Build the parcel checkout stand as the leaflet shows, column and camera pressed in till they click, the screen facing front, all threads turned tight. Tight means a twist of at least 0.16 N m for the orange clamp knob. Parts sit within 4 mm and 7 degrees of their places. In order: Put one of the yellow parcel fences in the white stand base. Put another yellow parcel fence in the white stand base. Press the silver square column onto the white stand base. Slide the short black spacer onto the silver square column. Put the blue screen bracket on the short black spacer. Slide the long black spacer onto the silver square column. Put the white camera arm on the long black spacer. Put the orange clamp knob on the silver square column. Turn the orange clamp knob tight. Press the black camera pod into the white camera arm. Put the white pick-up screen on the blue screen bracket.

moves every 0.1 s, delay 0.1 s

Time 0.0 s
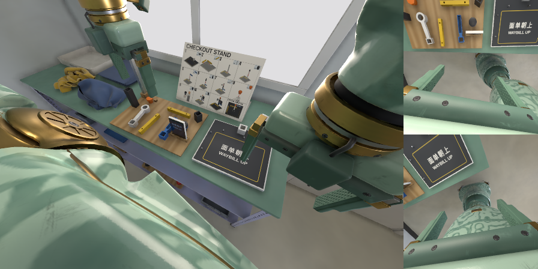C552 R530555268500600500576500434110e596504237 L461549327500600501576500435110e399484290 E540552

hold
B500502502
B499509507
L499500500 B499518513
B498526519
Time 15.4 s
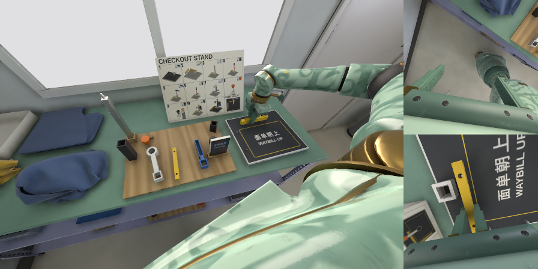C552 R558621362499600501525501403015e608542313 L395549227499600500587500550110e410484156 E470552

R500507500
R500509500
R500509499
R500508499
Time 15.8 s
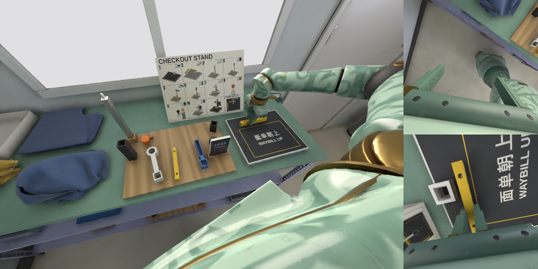C552 R558624362500600500525501403015e607543314 L395549227499600500587500550110e410484156 E470552

R500505500
hold
hold
R500500500500500500512
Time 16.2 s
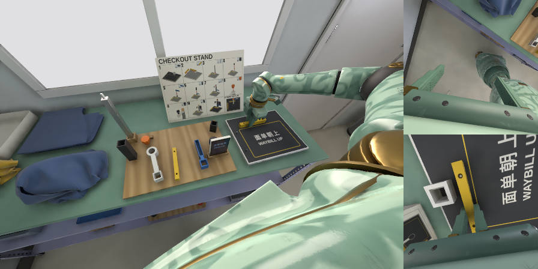C552 R558626362499600501525501403015e607543315 L395549227499600500587500550110e410484156 E470552

hold
hold
hold
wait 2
R501491499
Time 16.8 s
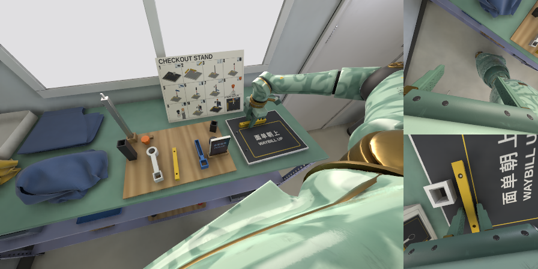C552 R558627362499600500525501403027e607544315 L395549227499600500587500550110e410484156 E470552

R500481499
R494474495500497500500
R485471491500492500503
R476475485500487500500
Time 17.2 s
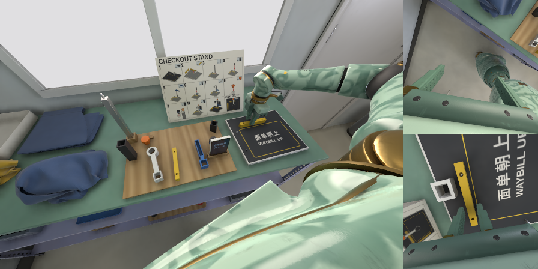C552 R557619361499600501527501404027e608542313 L395549227499600500587500550110e410484156 E470552

R469482480499484500500
R466485478499483500500e488495511
R465485479500482500500e485494513
R465485479500482500500
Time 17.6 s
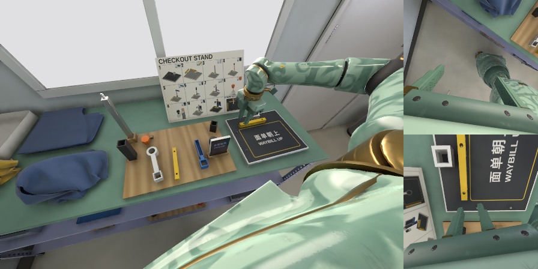C552 R544610353499600501548501412030e606540316 L395549227499600500587500550110e410484156 E470552

R465485478499483500503
R466485478499483500500
R466485478499482500500
R465484478500482501500
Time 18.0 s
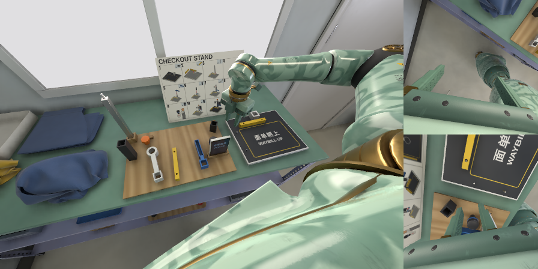C552 R529604344500600501570501428033e598538322 L395549227499600500587500550110e410484156 E470552

R465485478500483501503
R466485478499483500500
R466485479499483500500
R465485478500482500500
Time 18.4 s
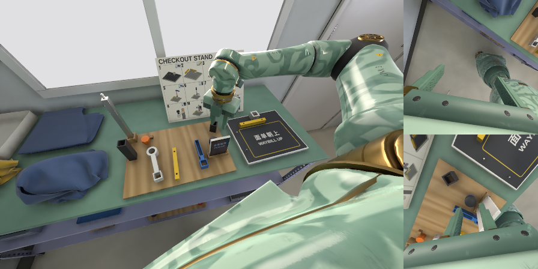C552 R513597334500600501587501450036e586535329 L395549227499600500587500550110e410484156 E470552

R466485478500482500503e465487511
R465485479500483501500
R465486479499483501500
R466490478499482500500
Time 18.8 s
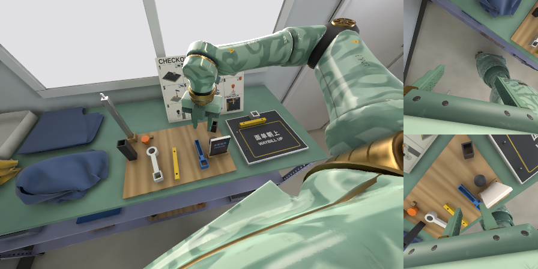C552 R498590325500600501597501476039e570530335 L395549227499600500587500550110e410484156 E470552

R466495478500483501500
R467504479500484501500
R470513481500484500503
R476522485500487501500
